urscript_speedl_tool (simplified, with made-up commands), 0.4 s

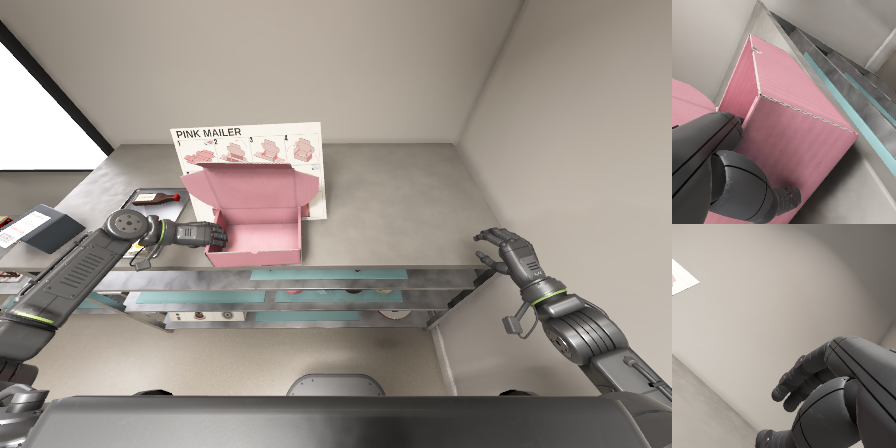R 320 420 268, -20 64 74, -17 -76 62, 24, tips 13 21 105, 17 58 105, 3 58 106, -11 58 103, -23 60 92. L -350 544 352, 3 94 35, -99 7 -12, 12, tips 12 -37 104, 18 -62 105, 3 -61 105, -11 -62 103, -23 -62 92. Base. Head 0 52. Camera 1452, 0 79 62, 100 0 0

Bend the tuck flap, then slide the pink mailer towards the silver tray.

right: speedl(in_tool([0.000, 0.000, 0.000, 0.00, 0.00, 0.00]), a=5)
right: rq_move(179)
right: set_thumb([0.000, 0.000, 0.000])
right: set_index([0.000, 0.000, 0.000])
right: set_middle([0.000, 0.000, 0.000])
right: set_ring([0.000, 0.000, 0.000])
right: set_little([0.000, 0.000, 0.000])
left: speedl(in_tool([-0.041, -0.020, -0.114, 0.01, 0.00, -0.01]), a=5)
left: rq_move(73)
left: set_thumb([0.003, 0.078, 0.001])
left: set_index([0.000, -0.038, 0.000])
left: set_middle([0.000, -0.030, 0.000])
left: set_ring([0.000, -0.025, -0.001])
left: set_little([-0.001, -0.031, -0.002])
set_base([0.000, 0.000, 0.000])
set_head([0.00, 0.00])
